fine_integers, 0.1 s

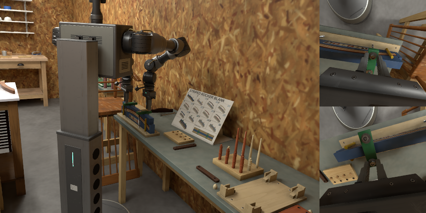R 407 -161 155, 0 0 -100, 63 78 0, 20. L 493 61 154, 0 1 -100, 65 76 0, 25. Base. Camera -1223 -903 667, 89 36 -27, 39 -92 5
40678,-16126,15453,-10421,-29622,15,1990,49309,6145,15432,-10874,-29438,-69,2501,0,0,0

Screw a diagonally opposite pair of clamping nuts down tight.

40665,-16128,15459,-10422,-29623,14,0,49326,6123,15417,-10874,-29440,-71,1,0,-1,-1
